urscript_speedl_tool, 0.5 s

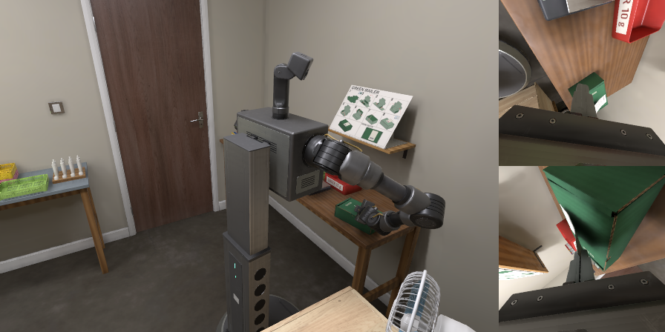R 564 824 1287, 17 39 90, -40 87 -30, 0. L 402 768 1509, 51 85 -13, 86 -51 4, 0. Base. Camera 928, 0 41 91, 100 1 0

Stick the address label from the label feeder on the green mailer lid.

speedl(in_tool([0.004, 0.026, 0.008, 0.00, 0.00, 0.00]), a=5) # right
rq_move(255) # right
speedl(in_tool([0.000, 0.000, 0.000, 0.00, 0.00, 0.00]), a=5) # left
rq_move(255) # left
set_base([0.000, 0.000, 0.000])
